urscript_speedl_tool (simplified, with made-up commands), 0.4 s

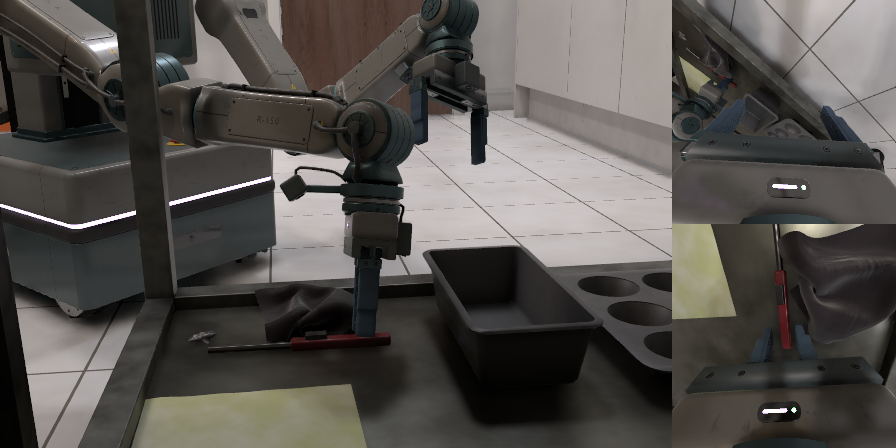R 21 328 753, -9 96 -28, -7 27 96, 32. L 158 187 1049, -5 86 -51, 77 37 53, 110. Camera 354, -1 27 96, 100 3 0

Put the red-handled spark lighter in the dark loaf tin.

right: speedl(in_tool([-0.002, 0.003, 0.012, 0.00, 0.00, 0.00]), a=5)
right: rq_move(181)
left: speedl(in_tool([0.000, 0.000, 0.000, 0.00, 0.00, 0.00]), a=5)
left: rq_move(0)
